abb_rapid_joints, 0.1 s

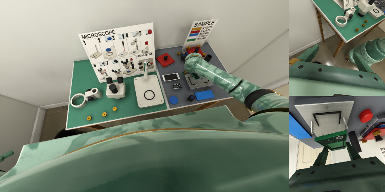R joints 25 47 -40 101 52 -130 -23, 427 -456 98, 15 -70 -70, 98 20 1, 58. L joints -54 50 51 79 150 -91 107, 201 591 148, 53 -52 -67, -71 -71 -1, 110. Torso joints 388. Base. Camera 107 -11 619, 39 -8 -92, -19 -98 0
T_ROB_R: MoveAbsJ [24.7,46.8,-40.4,100.7,52.2,-130.2,-23.1], vmax, fine, tool0;
T_ROB_R: g_MoveTo 58.3;
T_ROB_L: MoveAbsJ [-53.7,50.3,51.3,78.8,149.7,-91.3,106.7], vmax, fine, tool0;
T_ROB_L: g_MoveTo 110.0;
Set_torso [388.4];
Set_base [0.0,0.0,0.0];

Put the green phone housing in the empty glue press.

T_ROB_R: MoveAbsJ [24.5,41.9,-38.4,91.9,52.2,-132.5,-16.3], vmax, fine, tool0;
T_ROB_R: g_MoveTo 52.0;
Set_base [-0.1,-0.1,0.0];
